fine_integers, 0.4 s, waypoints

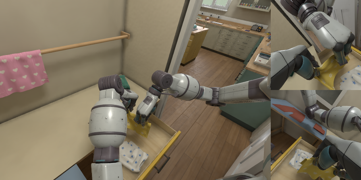R 447 -11 949, 0 1 -100, 5 100 1, 0, tips 20 47 153, 29 65 155, 5 63 154. L 564 -16 951, 1 0 -100, 5 100 0, 0, tips 22 -44 154, 31 -64 155, 4 -63 155. Base. Camera 226 414 1526, 46 -64 -61, -75 -65 12
44738,-1096,94942,-730,-31389,-80,0,1952,4691,15295,2927,6459,15464,491,6274,15358,56372,-1567,95093,754,31348,39,0,2208,-4427,15412,3061,-6359,15520,436,-6261,15451,0,0,0

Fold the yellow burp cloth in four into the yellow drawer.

44190,-1089,94692,-724,-31370,-79,0,2641,8538,13457,2867,3898,14177,663,5164,14742,55872,-1569,94877,754,31417,35,0,2700,-8749,13422,2777,-3562,14097,690,-4930,14724,0,18,2
